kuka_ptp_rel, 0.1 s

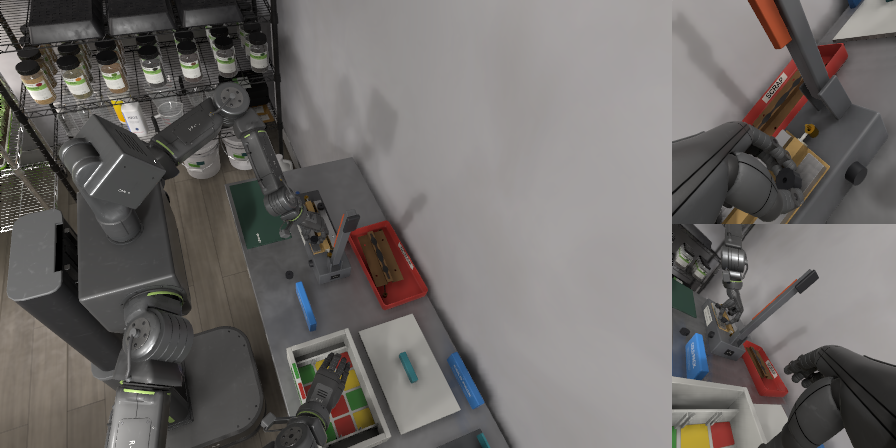R joints 119 119 -121 125 124 -47 -55, 365 -340 1042, 31 33 -89, 61 65 45, 81, tips 13 -11 103, 18 89 104, 3 89 105, -11 90 102, -24 88 86. L joints 104 35 -127 119 43 -53 93, 485 89 934, -2 1 -100, -97 24 2, 16, tips 13 -27 104, 20 -54 105, 5 -56 105, -8 -35 48, -18 -34 44. Torso joints 756. Base. Camera 232 -575 1978, 26 54 -80, 93 -35 7

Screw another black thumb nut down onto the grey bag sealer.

R: PTP_REL {A1 0.01, A2 0.06, A3 -0.28, A4 -0.07, A5 0.03, A6 0.10, A7 -0.30}
L: PTP_REL {A1 2.24, A2 -0.95, A3 -3.53, A4 -3.01, A5 11.41, A6 9.25, A7 -18.00}
L: GRIP(1.4)
SET_torso({t1 1.5})
